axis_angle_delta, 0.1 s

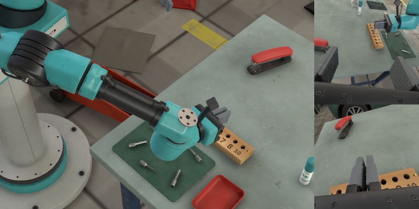R 851 80 91, 28 93 -25, 96 -29 0, 5. L 595 278 230, 84 -42 -33, -44 -90 3, 94. Camera 1200 -716 1190, -36 51 -78, 82 57 0

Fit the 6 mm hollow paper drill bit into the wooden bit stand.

right position: 0.0 0.0 -0.2; rotation: -0.02 -1.00 0.01 0.5; gripper: 0.0
left position: 0.0 0.0 0.0
